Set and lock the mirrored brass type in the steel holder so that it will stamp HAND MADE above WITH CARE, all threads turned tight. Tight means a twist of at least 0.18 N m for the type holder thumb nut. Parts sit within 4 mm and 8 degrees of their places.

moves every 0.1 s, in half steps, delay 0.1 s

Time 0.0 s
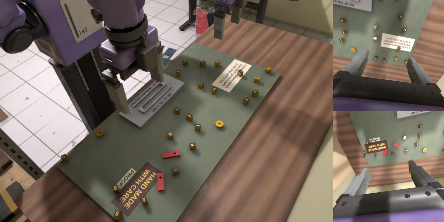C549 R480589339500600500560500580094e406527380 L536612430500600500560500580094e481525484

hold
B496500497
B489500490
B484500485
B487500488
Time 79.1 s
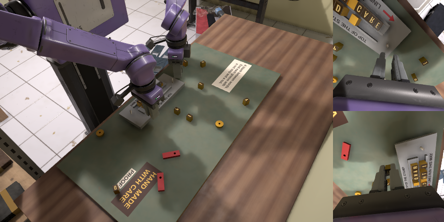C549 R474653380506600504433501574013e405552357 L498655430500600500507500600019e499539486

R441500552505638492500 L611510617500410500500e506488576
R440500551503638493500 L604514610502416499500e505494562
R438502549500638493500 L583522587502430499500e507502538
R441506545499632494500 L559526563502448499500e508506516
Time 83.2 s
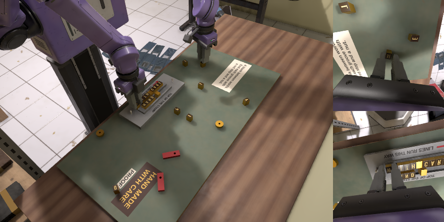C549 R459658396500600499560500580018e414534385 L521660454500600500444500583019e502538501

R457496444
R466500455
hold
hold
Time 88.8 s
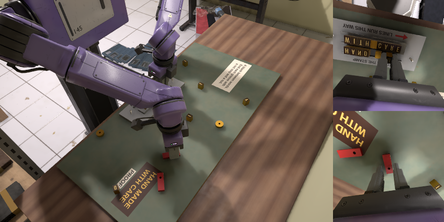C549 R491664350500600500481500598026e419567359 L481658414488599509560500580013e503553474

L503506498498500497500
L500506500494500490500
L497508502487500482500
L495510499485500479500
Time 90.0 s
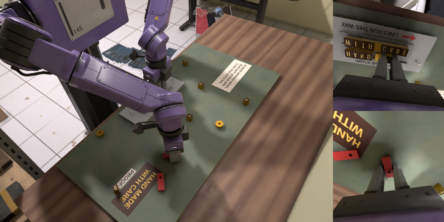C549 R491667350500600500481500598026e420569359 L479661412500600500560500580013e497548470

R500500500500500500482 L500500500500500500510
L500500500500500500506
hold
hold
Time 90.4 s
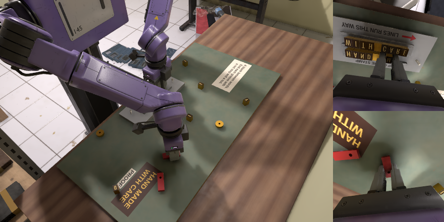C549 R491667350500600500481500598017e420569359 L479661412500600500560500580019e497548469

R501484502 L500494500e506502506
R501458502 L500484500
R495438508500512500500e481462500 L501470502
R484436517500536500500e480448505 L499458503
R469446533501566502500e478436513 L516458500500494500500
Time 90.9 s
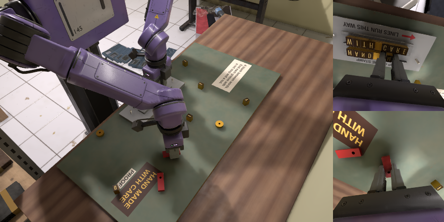C549 R492663350500600500482500598017e419566359 L480659411500600500560500580019e498548471

R453460550501592502500e479422527 L547472493500480500500
R441474564501610502500e482416539 L588488487500462500500
R436486572501620502500e485414553 L622498482500446500500
R431494575501626502500e490416565 L645502477500436500500
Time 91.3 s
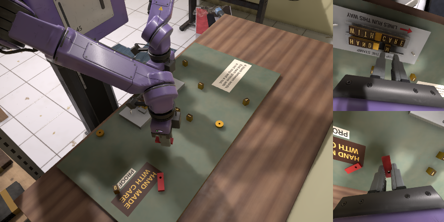C549 R486655357500600500523500597017e415555362 L485654411500600500553500585019e499546474

R430498573501626502500e495422573 L657504477500432500500
R428498574501628502500e498428581 L661504477500430500500
R428498574501626502500e499434587 L663504476499430498500
R428500574501626502500e498440593 L663504476499428498500
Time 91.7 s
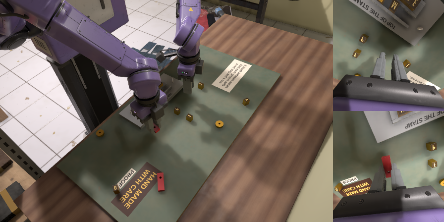C549 R475655368500600500579500562017e414542373 L508655407499600501520500598019e503551475

R430500573498626501500e498446597 L663504476499428498500
R430502573498626501500e497454600 L663506476499428498500
R431502575500626500500 L663508476501430497500
R437506566501614502500 L644516478501436497500
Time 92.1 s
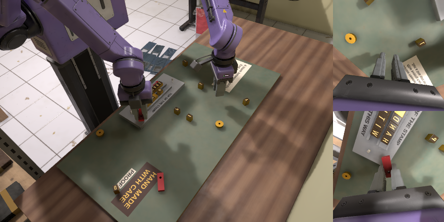C549 R464655380500600500600500498017e414533388 L533655403499600500481499598019e507561472

R451512551501594502500 L609524483499448498500
R468512531501564502500 L570526488499464498500
R482510516500536500500
R492504507
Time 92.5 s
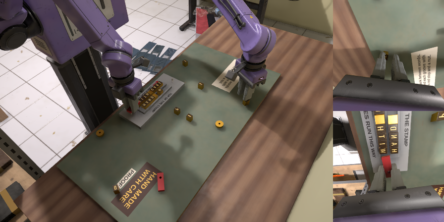C549 R456656389500600500584500446017e414529400 L553658400499600500452499588019e507576465

hold
hold
hold
hold
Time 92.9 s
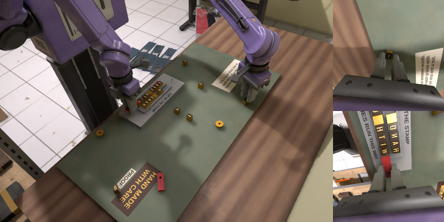C549 R455657390500600500580500440017e414529402 L555660400500600500449500586019e507579463

R500504500 L501508502500502500503
R498510501 L499516503500504500500
R498514501 L499528503
R500516500 L501532502
R500520500 L501528502
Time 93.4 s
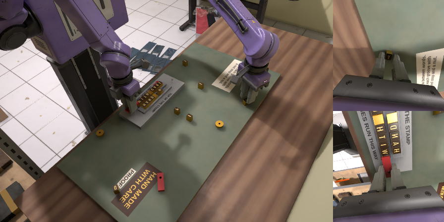C549 R455658390500600500580500440017e415530402 L555661400500600500451500587022e507580463

R500522500
R500524500 L500506500
R500522500
R498516501
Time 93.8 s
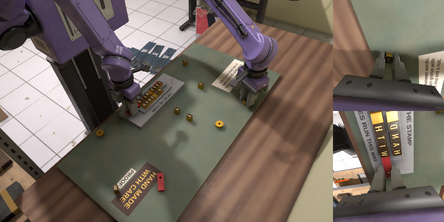C549 R455661390500600500580500440017e417532401 L555665400499600500451500587022e507582463

R500510500
hold
hold
hold
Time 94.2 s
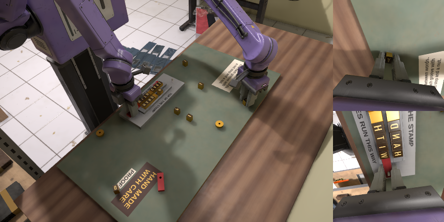C549 R455663390500600500580500440017e419533401 L555665400500600500451500587022e507582463

R500500500500500500510 L500500500500500500484
R500500500500500500507
hold
hold
R500494500 L500484500
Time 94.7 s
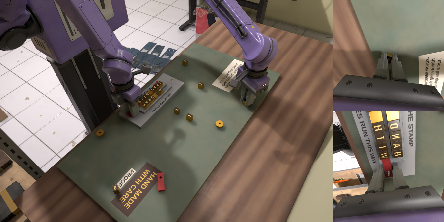C549 R455663390500600500580500440024e419533401 L555665400500600500451500587013e507582463

R498484501 L500456500
R498470501 L483436503500510500500
R498458501 L451430511498524501500e510412540
R499458482500494500500 L407442521498544504500e508392556
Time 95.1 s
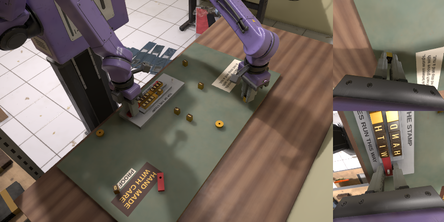C549 R455661390500600500580500440024e418532401 L554659400500600500453500588013e507578464

R497470448500482500500 L366460530498562508500e505392567
R495484407500470500500 L334478535497576511500e497402565
R494496366500456500500 L317490538498582513500e494420560
R492500341500448500500 L311496540501584513500e491436547
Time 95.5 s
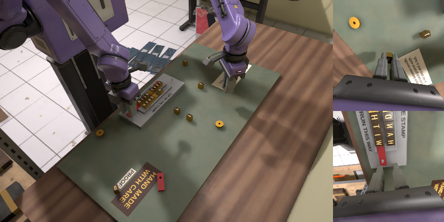C549 R455656382500600500586500449024e413529397 L534653405497600499483500599013e508562473

R490500329500444500500 L309498543503584512500e491452536
R489500324500442500500 L310500545503584512500
R488500322498442501500 L311502547503586512500
R487502321498442501500e450554387 L331506542505578511500
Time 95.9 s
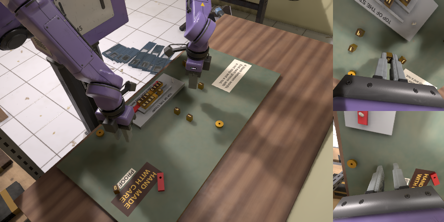C549 R454656356500600501597500476024e408533379 L505653411491600502528500596013e506552480

R487504321498442501500e452564394 L365510535505564509500
R488512341498448501500e460568407 L410514524504544507500
R490522375498458501500 L449510512
R495524419497472499500
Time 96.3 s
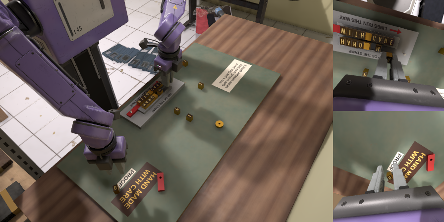C549 R452657330500600501600500506024e400543362 L485654416489599508558500582013e504549479

R497516457497484499500
R501508483
hold
hold
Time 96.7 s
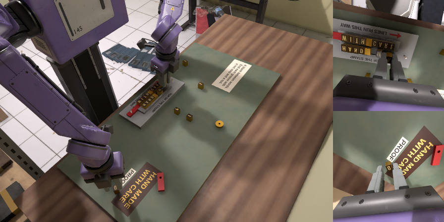C549 R451660322500600500599500516024e399548356 L483654417488599509560500580013e504550478

hold
R501506502500482500500 L502514499
R501514502500468500500 L502524499
R501526502500468500500 L500528500
R500532500 L502522499
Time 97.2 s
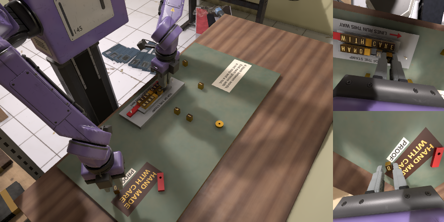C549 R451660322500600500597500522024e399549355 L483656417488599509560500580013e504551477

R500528500 L503514498500500500500
L505508497
L502506499497500495500e502502499
L500506500492500491500e496492500
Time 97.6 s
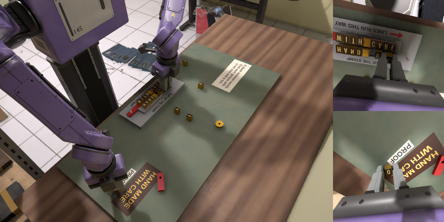C549 R451665322500600500595500531024e399552354 L484659416488599509560500580013e504552476

L498508501487500482500
L496510500485500479500
L492510495488500484500
L489506490
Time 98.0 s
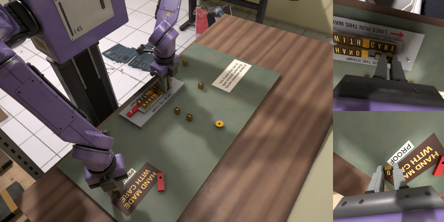C549 R451665322500600500595500531024e400552354 L483660416495600503560500580013e502550475

L490504487497500495500
L491502489499500498500
hold
hold
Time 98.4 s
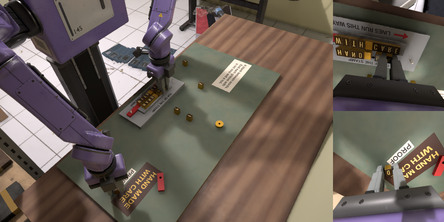C549 R451665322500600500595500531024e400552354 L482661415500600500560500580013e499548473

hold
hold
R500500500500500500482 L500500500500500500510
L500500500500500500506
